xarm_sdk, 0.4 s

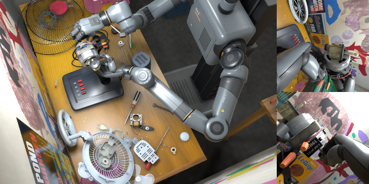R 675 -89 391, 64 -10 -77, 76 22 61, 0, tips 15 44 121, 24 50 124, 6 49 121, -14 43 56. L 617 2 370, 38 -87 31, -69 -4 73, 0, tips 18 -35 108, 24 -53 109, 6 -45 64, -13 -41 58. Base. Camera 675 587 1384, -16 -35 -93, -94 33 4
right.set_servo_cartesian([674.8, -88.8, 391.2, 141.6, 12.2, 96.2])
right.set_gripper_position(0)
right.move_thumb(15.2, 43.8, 121.2)
right.move_index(23.7, 49.5, 123.8)
right.move_middle(5.6, 49.0, 120.8)
right.move_ring(-13.6, 43.2, 56.2)
left.set_servo_cartesian([616.7, 2.2, 370.2, 67.0, -38.1, 38.2])
left.set_gripper_position(0)
left.move_thumb(18.0, -34.8, 107.8)
left.move_index(24.5, -52.7, 108.5)
left.move_middle(5.6, -45.0, 63.7)
left.move_ring(-13.4, -41.2, 57.7)
base.move(0.0, 0.0, 0.0)

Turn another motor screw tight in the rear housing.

right.set_servo_cartesian([673.9, -87.5, 392.8, 141.6, 12.3, 96.3])
right.set_gripper_position(1)
right.move_thumb(21.5, 72.5, 105.9)
right.move_index(22.7, 31.9, 114.8)
right.move_middle(5.6, 40.6, 115.7)
right.move_ring(-13.4, 42.6, 56.5)
left.set_servo_cartesian([614.4, 3.9, 373.0, 74.0, -14.6, 40.2])
left.set_gripper_position(63)
left.move_thumb(18.0, -30.2, 107.9)
left.move_index(25.6, -63.3, 109.3)
left.move_middle(5.6, -43.5, 69.9)
left.move_ring(-13.4, -40.2, 63.4)
base.move(-0.1, 0.0, 0.0)
